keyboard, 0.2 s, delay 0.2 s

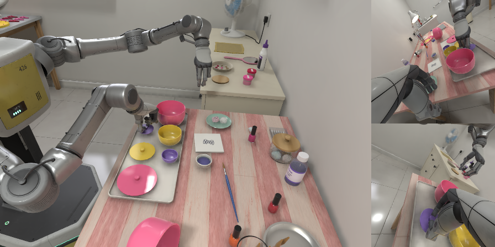R -141 575 733, 0 100 0, 54 0 84, 1, tips 18 38 122, 19 63 123, 7 47 74, -11 43 66. L 78 476 969, -1 100 0, -18 0 98, 39, tips 14 -23 134, 26 -78 135, 7 -78 135, -11 -43 72. Base. Camera 608, 2 60 80, 100 -3 0

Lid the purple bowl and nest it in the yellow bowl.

R> d21 r20 s28 e1 x1 middle 0 0 -3 ring 0 1 -2
